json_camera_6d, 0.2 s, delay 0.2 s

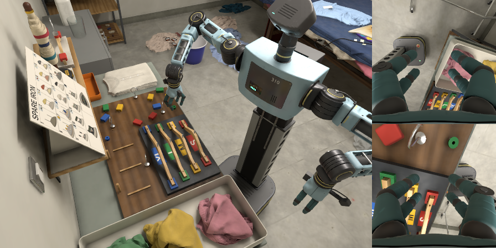R -64 -111 1382, -2 67 74, 76 -47 44, 46, tips 19 -31 131, 19 31 131, -19 31 131, -19 -31 131. L 412 260 847, -2 66 75, -74 50 -45, 54, tips 18 35 131, 19 -35 131, -19 -34 131, -19 35 131. Base. Camera 1091, 2 -66 -75
{"right": {"position": [-0.064, -0.111, 1.382], "rotation": [-0.644, -0.576, 0.503, 0.765, -0.472, 0.440], "gripper": 0.046, "thumb": [0.019, -0.031, 0.131], "index": [0.019, 0.031, 0.131], "middle": [-0.019, 0.031, 0.131], "ring": [-0.019, -0.031, 0.131]}, "left": {"position": [0.412, 0.260, 0.847], "rotation": [0.673, 0.562, -0.482, -0.740, 0.496, -0.454], "gripper": 0.054, "thumb": [0.018, 0.035, 0.131], "index": [0.019, -0.035, 0.131], "middle": [-0.019, -0.034, 0.131], "ring": [-0.019, 0.035, 0.131]}, "base": [0.000, 0.000, 0.000]}

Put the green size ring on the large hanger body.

{"right": {"position": [-0.056, -0.123, 1.473], "rotation": [-0.641, -0.580, 0.503, 0.768, -0.471, 0.434], "gripper": 0.046, "thumb": [0.019, -0.032, 0.131], "index": [0.019, 0.032, 0.132], "middle": [-0.019, 0.032, 0.132], "ring": [-0.019, -0.031, 0.131]}, "left": {"position": [0.413, 0.260, 0.847], "rotation": [0.672, 0.560, -0.483, -0.740, 0.496, -0.454], "gripper": 0.054, "thumb": [0.018, 0.035, 0.131], "index": [0.019, -0.036, 0.131], "middle": [-0.019, -0.035, 0.131], "ring": [-0.019, 0.035, 0.130]}, "base": [0.000, 0.000, 0.000]}
